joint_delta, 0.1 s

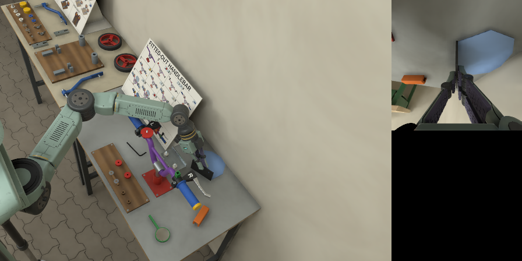R joints -44 99 93 84 61 59 -146, 851 -114 63, 19 -53 -82, 93 37 -3, 3. Torso joints 599. Base. Camera 258 -648 1263, 44 45 -78, 82 -56 14

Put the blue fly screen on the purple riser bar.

R493518486508488513492497 B500500500
